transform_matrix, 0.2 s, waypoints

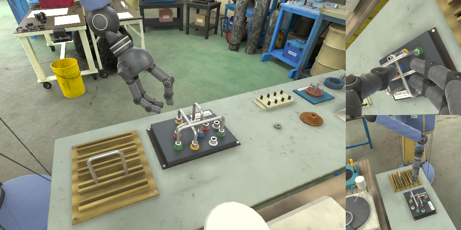R 827 -195 200, 48 -29 -83, -76 33 -56, 20, tips 0 -22 177, 15 20 178, -15 21 178. Camera 759 -699 562, 15 76 -63, 98 -20 -1
matrix: -0.432 -0.761 0.484 0.827 -0.900 0.329 -0.285 -0.195 0.058 -0.559 -0.827 0.200; gripper: 0.020; thumb: 0.000 -0.022 0.177; index: 0.015 0.020 0.178; middle: -0.015 0.021 0.178

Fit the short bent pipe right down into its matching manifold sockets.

matrix: -0.751 -0.523 0.403 0.734 -0.655 0.661 -0.365 -0.232 -0.076 -0.538 -0.840 0.201; gripper: 0.019; index: 0.015 0.020 0.177; middle: -0.015 0.020 0.178
